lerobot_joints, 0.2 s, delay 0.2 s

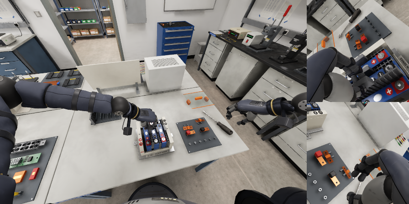R joints 112 105 -113 122 97 -56 -21, 390 -400 243, 0 0 -100, 82 57 0, 27, tips 15 26 124, 24 68 125, 6 68 125, -10 40 66, -21 39 60. L joints 95 33 -118 116 77 -26 7, 416 -1 162, 2 -4 -100, -17 98 -4, 7, tips 15 -36 124, 23 -58 125, 7 -58 125, -10 -43 56, -22 -41 51. Torso joints 865. Base. Camera 129 -5 675, 67 -4 -74, -5 -100 0
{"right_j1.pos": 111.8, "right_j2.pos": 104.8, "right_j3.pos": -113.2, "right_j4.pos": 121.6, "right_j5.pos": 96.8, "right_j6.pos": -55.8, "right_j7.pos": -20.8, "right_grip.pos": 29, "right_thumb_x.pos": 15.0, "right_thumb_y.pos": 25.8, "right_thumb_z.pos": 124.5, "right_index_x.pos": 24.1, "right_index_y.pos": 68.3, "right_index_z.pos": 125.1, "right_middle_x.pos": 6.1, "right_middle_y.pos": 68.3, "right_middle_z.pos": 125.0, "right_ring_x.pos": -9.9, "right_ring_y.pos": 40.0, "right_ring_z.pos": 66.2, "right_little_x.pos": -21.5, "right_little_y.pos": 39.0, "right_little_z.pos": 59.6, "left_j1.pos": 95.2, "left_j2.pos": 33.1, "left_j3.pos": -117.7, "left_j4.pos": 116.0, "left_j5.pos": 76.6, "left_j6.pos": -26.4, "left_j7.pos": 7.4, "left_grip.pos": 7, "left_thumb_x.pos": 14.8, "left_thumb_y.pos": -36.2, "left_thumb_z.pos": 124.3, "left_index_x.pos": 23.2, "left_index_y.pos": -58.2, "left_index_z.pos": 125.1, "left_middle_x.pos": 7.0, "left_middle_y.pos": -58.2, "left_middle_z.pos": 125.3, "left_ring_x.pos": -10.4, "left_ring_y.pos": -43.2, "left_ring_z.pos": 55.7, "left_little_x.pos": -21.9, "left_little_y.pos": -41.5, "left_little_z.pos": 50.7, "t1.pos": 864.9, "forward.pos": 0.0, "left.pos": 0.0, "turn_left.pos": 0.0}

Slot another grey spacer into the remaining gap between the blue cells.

{"right_j1.pos": 111.8, "right_j2.pos": 104.8, "right_j3.pos": -113.2, "right_j4.pos": 121.6, "right_j5.pos": 96.8, "right_j6.pos": -55.8, "right_j7.pos": -20.9, "right_grip.pos": 29, "right_thumb_x.pos": 14.9, "right_thumb_y.pos": 25.3, "right_thumb_z.pos": 124.4, "right_index_x.pos": 24.1, "right_index_y.pos": 68.3, "right_index_z.pos": 125.1, "right_middle_x.pos": 6.1, "right_middle_y.pos": 68.4, "right_middle_z.pos": 124.9, "right_ring_x.pos": -9.9, "right_ring_y.pos": 40.0, "right_ring_z.pos": 66.3, "right_little_x.pos": -21.3, "right_little_y.pos": 39.0, "right_little_z.pos": 59.7, "left_j1.pos": 90.3, "left_j2.pos": 32.3, "left_j3.pos": -118.4, "left_j4.pos": 113.4, "left_j5.pos": 70.9, "left_j6.pos": -24.7, "left_j7.pos": 8.7, "left_grip.pos": 0, "left_thumb_x.pos": 16.8, "left_thumb_y.pos": -53.3, "left_thumb_z.pos": 118.3, "left_index_x.pos": 22.3, "left_index_y.pos": -50.6, "left_index_z.pos": 122.5, "left_middle_x.pos": 6.2, "left_middle_y.pos": -49.9, "left_middle_z.pos": 121.8, "left_ring_x.pos": -10.2, "left_ring_y.pos": -42.6, "left_ring_z.pos": 55.7, "left_little_x.pos": -21.3, "left_little_y.pos": -41.0, "left_little_z.pos": 51.5, "t1.pos": 865.0, "forward.pos": 0.0, "left.pos": 0.0, "turn_left.pos": 0.0}
